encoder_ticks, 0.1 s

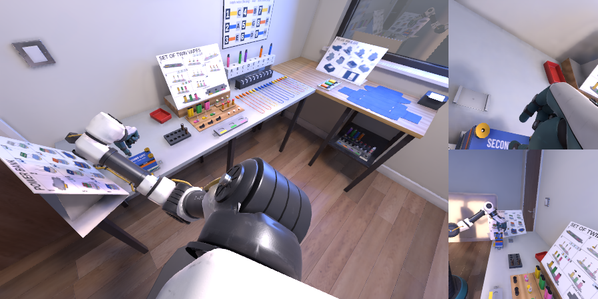R joints 33 9 92 -18 -96 39, 549 -362 138, 0 0 -100, 66 -75 0, 16, tips 15 25 124, 15 69 125, 6 43 74, -10 40 66, -21 39 59. Torso joints 348. Base. Head -69 47. Camera 38 -78 647, 22 -63 -74, -93 -36 3
2419,2149,3098,1841,959,2496,16,15,25,124,15,69,125,6,43,74,-10,40,66,-21,39,59,348,0,0,2048,1265,2583

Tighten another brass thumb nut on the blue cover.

2384,2213,3152,1957,975,2421,16,14,25,124,15,68,125,6,43,74,-10,40,66,-21,39,59,348,0,0,2048,1265,2583
